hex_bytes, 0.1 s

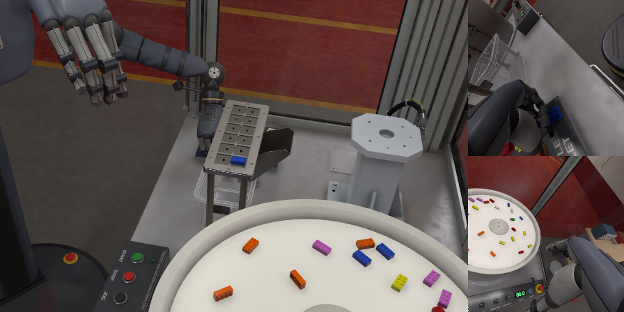R -156 342 585, 0 100 0, 68 0 -73, 96, tips 15 -12 123, 21 106 124, 4 106 125, -13 107 122, -28 104 102. L -18 983 1250, 14 99 -2, 15 0 99, 0, tips 18 -40 103, 19 -53 104, 6 -44 73, -10 -40 65, -21 -39 59. Base. Camera 1721, 4 62 78, 100 -6 0

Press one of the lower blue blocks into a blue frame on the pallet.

800800800800800800000800800800800800800800800800800800800800800800800800800800800800FFF7FD7ED80280380C8008018037EF8008007F08017FF7EF800800800
